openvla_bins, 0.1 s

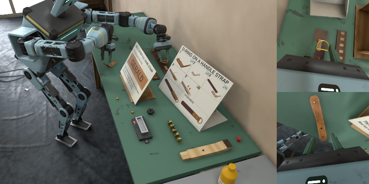R -219 -221 1696, -8 86 50, 86 32 -40, 48. L 180 -219 1697, 16 99 4, -97 16 -19, 41. Base. Camera 967, 0 -78 -63

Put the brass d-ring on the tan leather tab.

126 127 124 132 129 127 18 114 122 129 129 131 130 72 128 128 128
